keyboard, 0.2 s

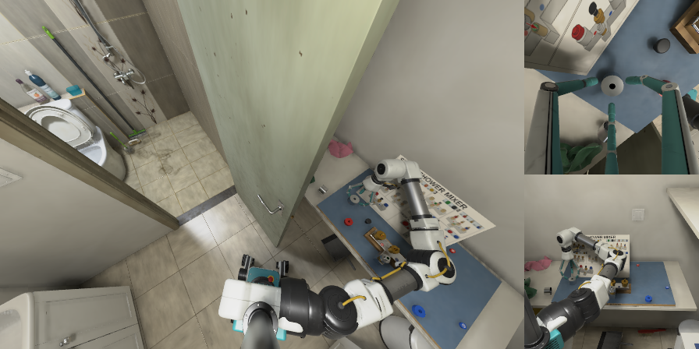R 520 899 384, 0 100 0, -74 0 -67, 62, tips 0 -37 199, 33 18 199, -32 19 200. Base. Camera 1831, -1 86 51, 100 1 0

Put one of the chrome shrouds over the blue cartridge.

> a1 f11 s1 q1
